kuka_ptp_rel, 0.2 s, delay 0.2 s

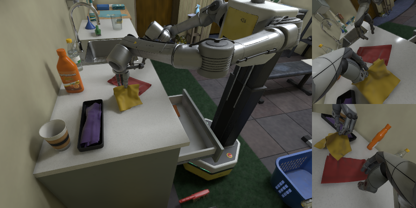R joints 40 46 -45 125 30 -87 60, 619 -176 1015, 4 1 -100, 99 11 4, 35, tips 14 25 134, 24 76 136, 6 76 135, -11 77 132. L joints 82 35 -76 69 118 -58 -51, 728 26 1022, 0 -2 -100, 2 100 -2, 0, tips 18 -46 132, 24 -62 135, 6 -62 135, -12 -58 131. Torso joints 794. Base. Camera 780 729 1505, -23 -72 -66, -96 28 3

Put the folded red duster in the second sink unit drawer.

R: PTP_REL {A1 0.66, A2 -2.74, A3 -0.60, A4 -2.68, A5 -3.24, A6 -3.78, A7 5.05}
R: GRIP(35.2)
